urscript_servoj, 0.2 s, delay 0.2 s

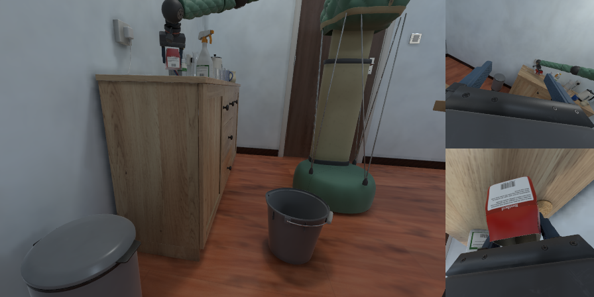R joints 20 68 -34 54 55 -89 -47, 495 -1010 884, -46 -25 -85, 47 -88 0, 65. L joints 47 47 -42 110 -61 38 -38, 776 92 1357, 23 -97 -7, -95 -24 18, 110. Torso joints 904. Camera 1500 -587 767, -94 -15 -29, -17 99 3
servoj([0.3537, 1.1880, -0.5946, 0.9458, 0.9619, -1.5541, -0.8156]) # right
rq_move(104) # right
servoj([0.8171, 0.8135, -0.7265, 1.9277, -1.0659, 0.6686, -0.6559]) # left
rq_move(0) # left
set_torso([0.904])

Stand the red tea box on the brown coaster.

servoj([0.3852, 1.1730, -0.5911, 0.7520, 0.9424, -1.4696, -0.9703]) # right
rq_move(109) # right
servoj([0.8164, 0.8130, -0.7254, 1.9267, -1.0642, 0.6699, -0.6577]) # left
